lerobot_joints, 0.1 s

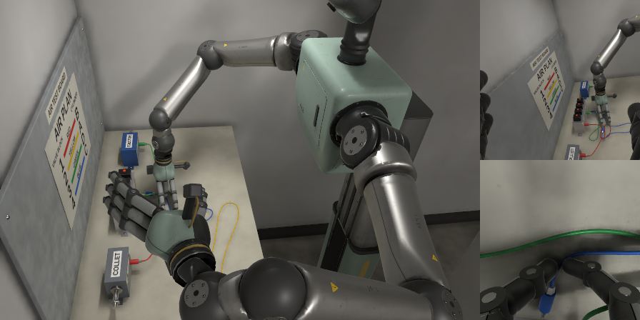R joints 74 39 -110 81 -54 -10 29, 544 -260 899, 7 1 -100, -23 97 0, 4, tips 0 -11 144, 23 101 131, 0 10 146, -23 101 131. L joints 28 79 2 93 -59 62 130, 510 360 1484, 28 -96 -10, -91 -23 -34, 126, tips 0 76 145, 23 -74 147, 0 -74 147, -23 -74 147. Torso joints 937. Base. Camera 472 839 1939, -15 -76 -63, -99 15 5
{"right_j1.pos": 73.9, "right_j2.pos": 38.7, "right_j3.pos": -110.4, "right_j4.pos": 81.4, "right_j5.pos": -54.2, "right_j6.pos": -10.4, "right_j7.pos": 28.8, "right_grip.pos": 3, "right_thumb_x.pos": 0.0, "right_thumb_y.pos": -11.4, "right_thumb_z.pos": 143.9, "right_index_x.pos": 23.0, "right_index_y.pos": 100.8, "right_index_z.pos": 130.7, "right_middle_x.pos": 0.0, "right_middle_y.pos": 10.0, "right_middle_z.pos": 146.1, "right_ring_x.pos": -23.0, "right_ring_y.pos": 100.6, "right_ring_z.pos": 130.9, "left_j1.pos": 27.5, "left_j2.pos": 79.2, "left_j3.pos": 2.0, "left_j4.pos": 93.1, "left_j5.pos": -59.3, "left_j6.pos": 62.4, "left_j7.pos": 130.4, "left_grip.pos": 100, "left_thumb_x.pos": 0.0, "left_thumb_y.pos": 75.7, "left_thumb_z.pos": 144.9, "left_index_x.pos": 23.0, "left_index_y.pos": -74.1, "left_index_z.pos": 146.5, "left_middle_x.pos": 0.0, "left_middle_y.pos": -74.1, "left_middle_z.pos": 146.5, "left_ring_x.pos": -23.0, "left_ring_y.pos": -74.1, "left_ring_z.pos": 146.5, "t1.pos": 937.0, "forward.pos": 0.0, "left.pos": 0.0, "turn_left.pos": 0.0}

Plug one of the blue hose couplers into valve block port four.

{"right_j1.pos": 73.5, "right_j2.pos": 37.7, "right_j3.pos": -109.8, "right_j4.pos": 82.3, "right_j5.pos": -55.0, "right_j6.pos": -11.7, "right_j7.pos": 30.9, "right_grip.pos": 8, "right_thumb_x.pos": 0.0, "right_thumb_y.pos": -13.5, "right_thumb_z.pos": 144.6, "right_index_x.pos": 23.0, "right_index_y.pos": 103.0, "right_index_z.pos": 129.4, "right_middle_x.pos": 0.0, "right_middle_y.pos": 15.0, "right_middle_z.pos": 148.1, "right_ring_x.pos": -23.0, "right_ring_y.pos": 102.8, "right_ring_z.pos": 129.5, "left_j1.pos": 27.7, "left_j2.pos": 79.3, "left_j3.pos": 1.7, "left_j4.pos": 93.0, "left_j5.pos": -59.2, "left_j6.pos": 62.5, "left_j7.pos": 130.4, "left_grip.pos": 100, "left_thumb_x.pos": 0.0, "left_thumb_y.pos": 75.8, "left_thumb_z.pos": 144.9, "left_index_x.pos": 23.0, "left_index_y.pos": -74.1, "left_index_z.pos": 146.5, "left_middle_x.pos": 0.0, "left_middle_y.pos": -74.1, "left_middle_z.pos": 146.5, "left_ring_x.pos": -23.0, "left_ring_y.pos": -74.1, "left_ring_z.pos": 146.5, "t1.pos": 936.9, "forward.pos": 0.1, "left.pos": 0.0, "turn_left.pos": 0.0}
